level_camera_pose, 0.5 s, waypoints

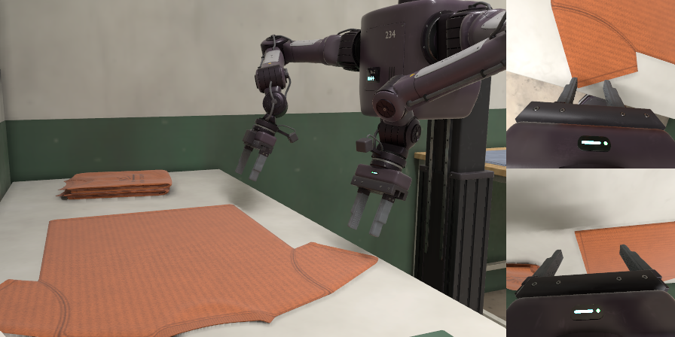R -19 237 1348, -40 91 -15, 34 0 -94, 110. L 222 277 945, -36 91 -22, -53 -1 85, 50. Base. Camera 341, 0 16 99, 100 0 0
R495559587460591485534500406110 L556569486464591478447499585050 B500500500

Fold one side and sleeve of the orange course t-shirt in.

R491567586461591485534500406065 L553573485
